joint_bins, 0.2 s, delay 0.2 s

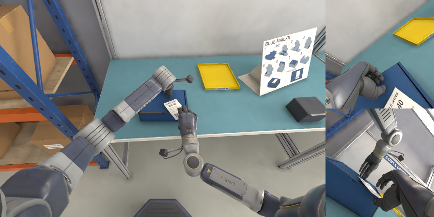R joints 74 29 -131 102 -75 -57 98, 496 -84 996, 81 1 -58, 58 4 81, 26, tips 15 26 124, 24 67 125, 6 68 125, -10 40 66, -21 39 59. L joints -2 55 -50 63 14 -72 49, 634 -33 995, 4 -8 -100, -100 0 -4, 11, tips 15 -34 125, 21 -59 125, 4 -60 125, -12 -60 122, -28 -62 109. Torso joints 681. Base. Head 0 52. Camera 108 -1 1536, 62 0 -79, 0 -100 0

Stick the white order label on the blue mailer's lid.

125 127 133 118 123 132 137 69 128 128 128 128 128 128 128 128 128 128 128 128 128 128 128 128 128 128 128 128 128 128 34 128 128 128 128 128 128 128 128 128 128 128 128 128 128 128 128 128 128 128 128 128
